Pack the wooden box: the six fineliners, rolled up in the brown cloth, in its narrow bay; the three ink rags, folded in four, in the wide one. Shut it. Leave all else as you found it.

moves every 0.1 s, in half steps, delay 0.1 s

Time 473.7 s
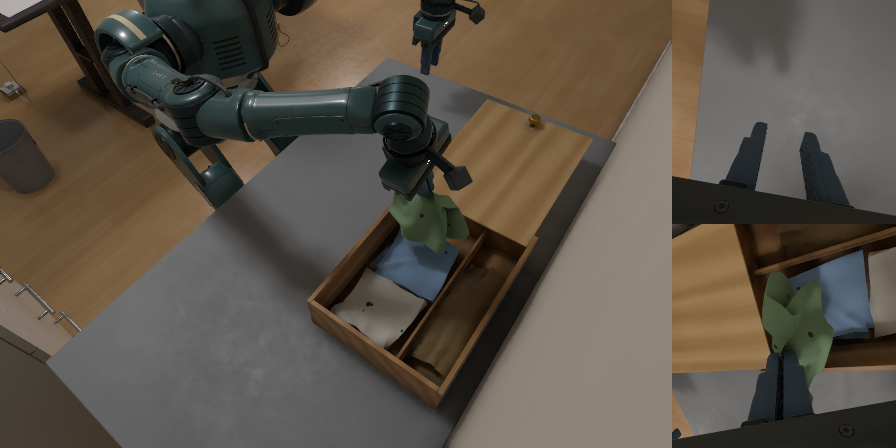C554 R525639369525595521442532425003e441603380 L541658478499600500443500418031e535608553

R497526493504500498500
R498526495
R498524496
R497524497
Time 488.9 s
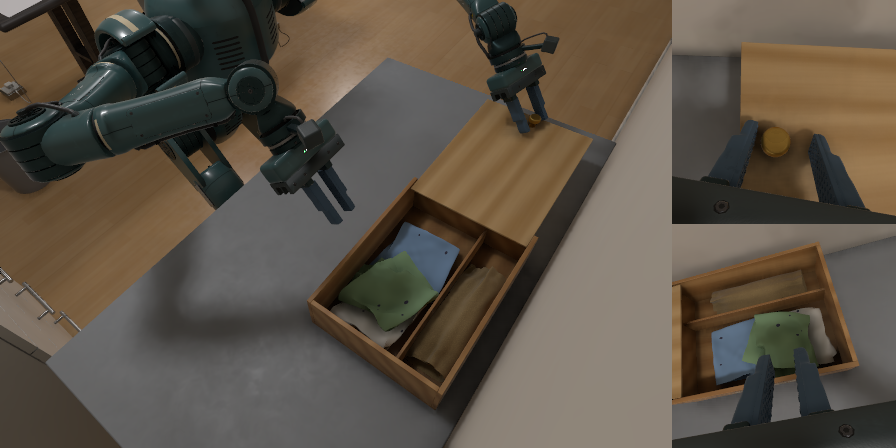C554 R493630352549579463439501421020e391600363 L589660429541574447421500438047e540616528

hold
L500500500500500500494
hold
L500500500500500500494
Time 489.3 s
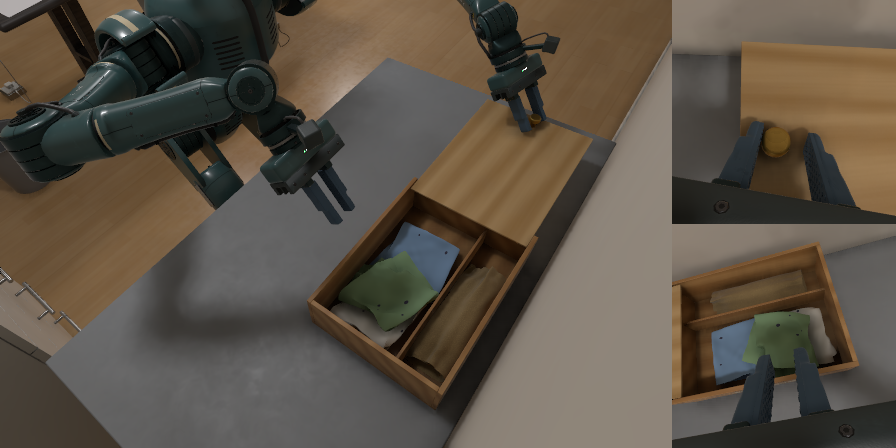C554 R493630352549579463439501421020e391600363 L589660429541575447421499438037e540616528

hold
L499500498500500500494
hold
L497500499500500500494
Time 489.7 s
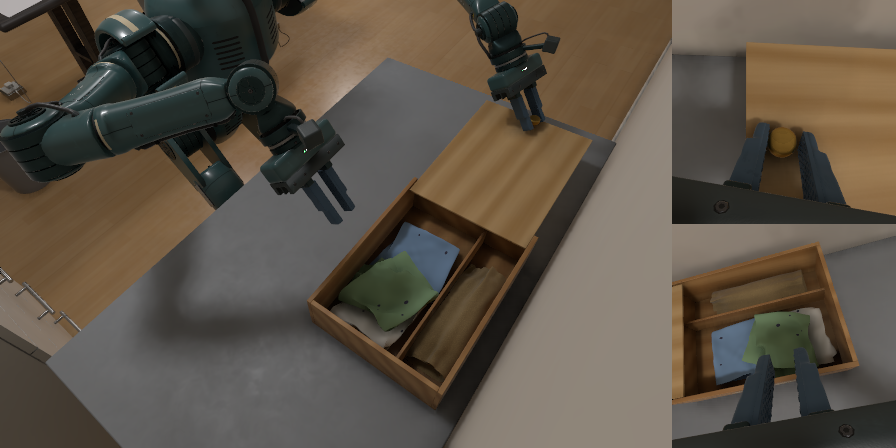C554 R493630352549579463439501421020e391600363 L590661429541574447422500438025e540616528

hold
hold
hold
L497500499500500500494
L493500494
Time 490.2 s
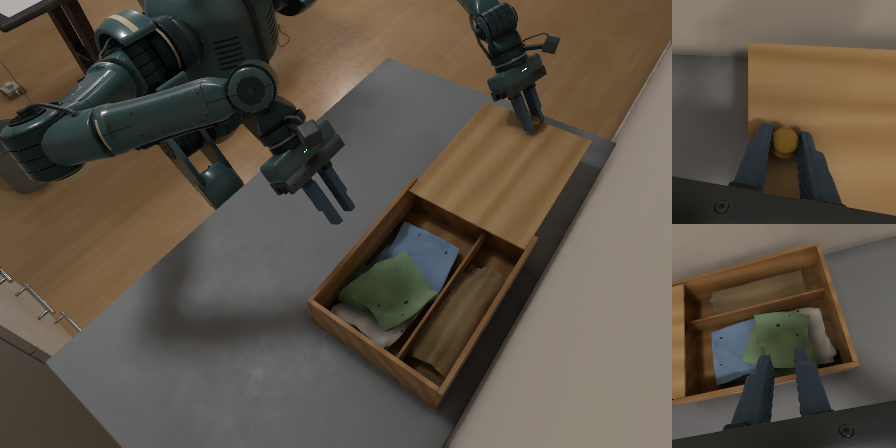C554 R493630352549579463439501421020e391600363 L590661429541574447422500438023e540616528

L487500486
L481500478
L477500473
L476500471
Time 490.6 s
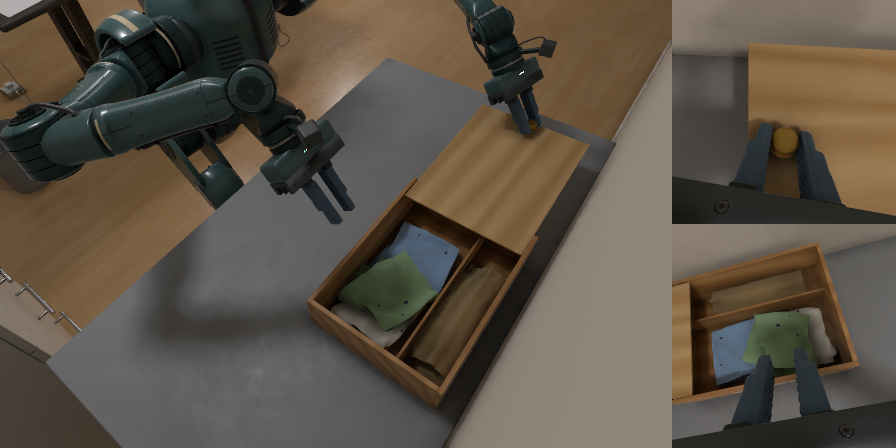C554 R493630352549579463439501421020e391600363 L587661425542574448422500438023e540616526

L477500473
L477500473
L476500471
L476500471
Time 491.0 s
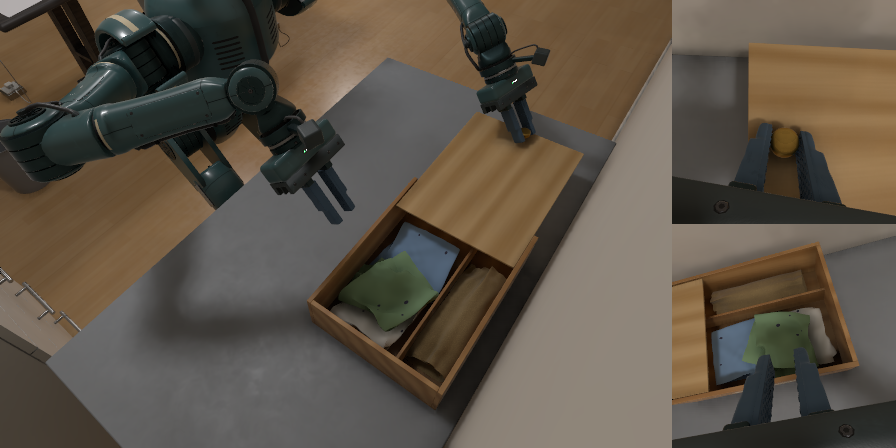C554 R493630352549579463439501421020e391600363 L582661419542574448422500438023e540616521

L477500473
L477500473
L476500471
L476500471
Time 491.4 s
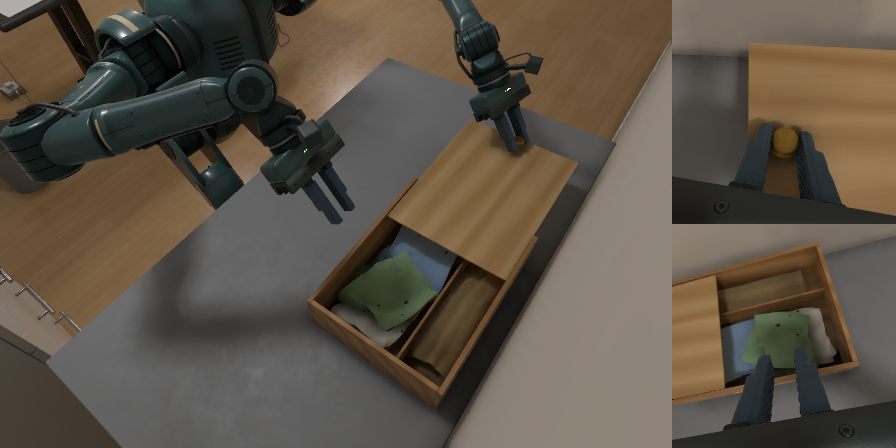C554 R493630352549579463439501421020e391600363 L578661413542574448422500437023e539616516

L476500471
L476500471
L477500473
L477500473
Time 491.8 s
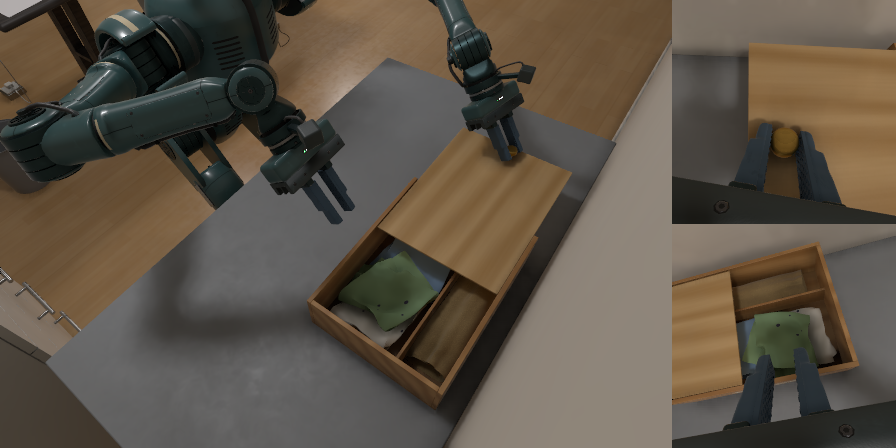C554 R493630352549579463439501421020e391600363 L573661407542574448422500438023e538616510

L477500473
L476500471
L476500471
L476500471
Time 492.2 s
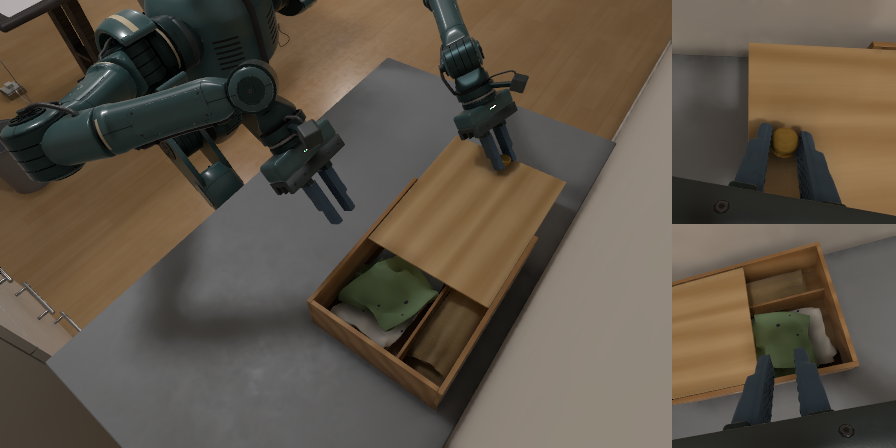C554 R493630352549579463439501421020e391600363 L568661401542574448422500438023e536616505

L477500473
L477500473
L476500471
L476500471
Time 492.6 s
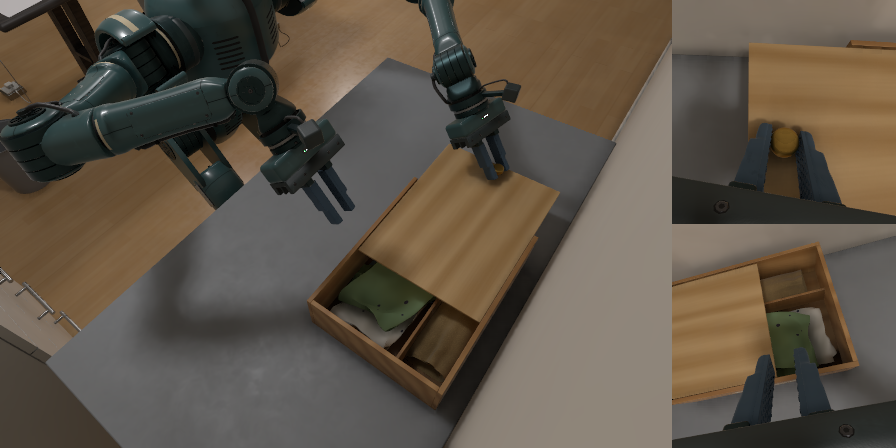C554 R493630352549579463439501421020e391600363 L564661395542575448422500437023e534616499

L476498471
L476498471
L477498473
L477498473
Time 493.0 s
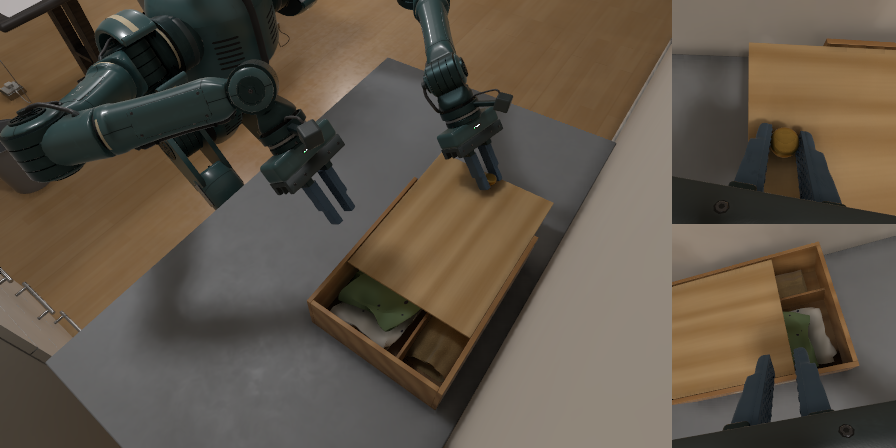C554 R493630352549579463439501421020e391600363 L559661389541575448422500437023e532616493

L476498471
L476498471
L476498471
L476498471
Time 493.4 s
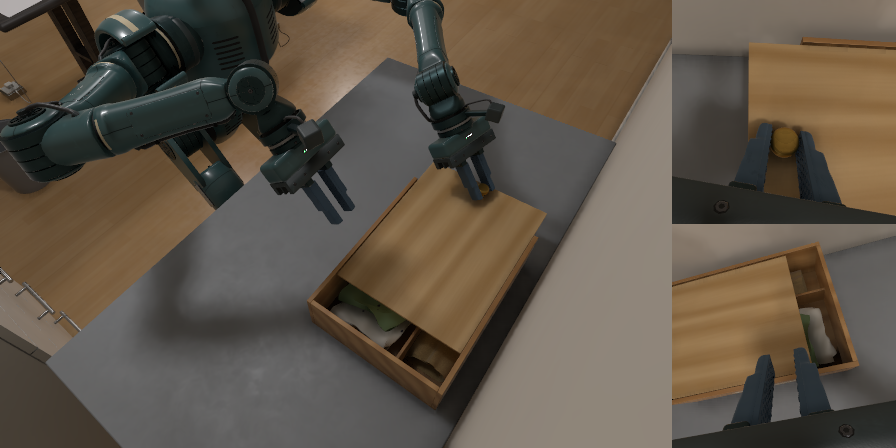C554 R493630352549579463439501421020e391600363 L554661383541575448422500437023e528616487

L477498473
L481498476
L485498480
L487498486
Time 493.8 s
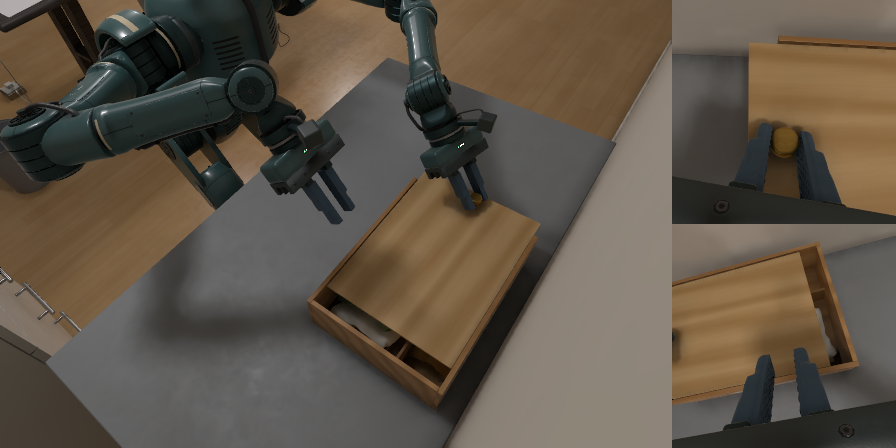C554 R493630352549579463439501421020e391600363 L550661378541575448422500437023e525617482

L491498491
hold
hold
hold
